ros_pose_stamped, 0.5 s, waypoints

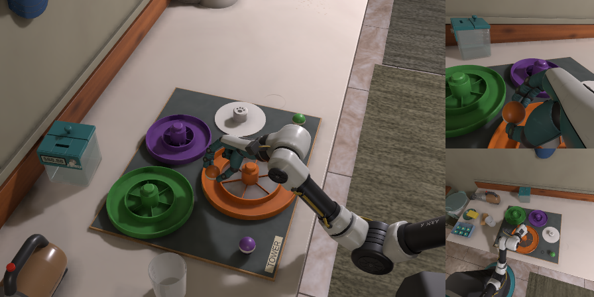R 636 -244 84, 45 35 -82, 80 -56 19, 31, tips 15 23 124, 24 69 125, 6 68 125, -10 43 55, -22 42 50. Base. Camera 307 547 1035, 25 -65 -72, -93 -36 0
pose: {position: {x: 0.6361, y: -0.2437, z: 0.0839}, orientation: {x: -0.833, y: -0.466, z: -0.294, w: 0.048}}
gripper: {position: 0.0305}
thumb: {thumb_x: 0.0149, thumb_y: 0.0230, thumb_z: 0.1242}
index: {index_x: 0.0244, index_y: 0.0689, index_z: 0.1253}
middle: {middle_x: 0.0062, middle_y: 0.0680, middle_z: 0.1251}
ring: {ring_x: -0.0100, ring_y: 0.0433, ring_z: 0.0554}
little: {little_x: -0.0218, little_y: 0.0419, little_z: 0.0505}
base: {forward: 0.0000, left: 0.0000, turn_left: 0.000}

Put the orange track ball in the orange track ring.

pose: {position: {x: 0.6371, y: -0.2426, z: 0.0675}, orientation: {x: -0.829, y: -0.473, z: -0.294, w: 0.051}}
gripper: {position: 0.0155}
thumb: {thumb_x: 0.0169, thumb_y: 0.0409, thumb_z: 0.1194}
index: {index_x: 0.0230, index_y: 0.0593, index_z: 0.1227}
middle: {middle_x: 0.0060, middle_y: 0.0602, middle_z: 0.1223}
ring: {ring_x: -0.0101, ring_y: 0.0436, ring_z: 0.0552}
little: {little_x: -0.0214, little_y: 0.0419, little_z: 0.0505}
base: {forward: 0.0000, left: -0.0001, turn_left: 0.000}
